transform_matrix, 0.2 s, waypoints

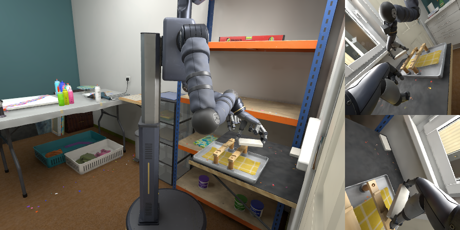R 365 -224 125, -7 -33 -94, 97 -25 2, 96, tips 15 -11 123, 24 105 124, 6 103 125, -10 43 56, -22 42 50. L 367 14 90, 1 -44 -90, -4 90 -44, 21, tips 15 -22 124, 15 -72 125, 7 -43 74, -10 -40 66, -21 -39 60. Base. Camera -49 -1012 482, 6 95 -29, 100 -5 4
right matrix: 0.241 0.968 -0.067 0.365 0.911 -0.250 -0.329 -0.224 -0.335 0.019 -0.942 0.125; gripper: 0.096; thumb: 0.015 -0.011 0.123; index: 0.024 0.105 0.124; middle: 0.006 0.103 0.125; ring: -0.010 0.043 0.056; little: -0.022 0.042 0.050
left matrix: -0.999 -0.036 0.014 0.367 -0.039 0.900 -0.435 0.014 0.003 -0.435 -0.900 0.090; gripper: 0.021; thumb: 0.015 -0.022 0.124; index: 0.015 -0.072 0.125; middle: 0.007 -0.043 0.074; ring: -0.010 -0.040 0.066; little: -0.021 -0.039 0.060
base: 0.000 0.000 0.000

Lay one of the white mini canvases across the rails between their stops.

right matrix: 0.381 0.917 -0.118 0.333 0.859 -0.398 -0.323 -0.223 -0.343 0.022 -0.939 0.125; gripper: 0.085; thumb: 0.015 0.006 0.127; index: 0.024 0.098 0.127; middle: 0.006 0.095 0.126; ring: -0.011 0.043 0.056
left matrix: -0.999 -0.036 0.014 0.367 -0.039 0.899 -0.435 0.014 0.003 -0.436 -0.900 0.090; index: 0.014 -0.072 0.125; middle: 0.007 -0.044 0.074
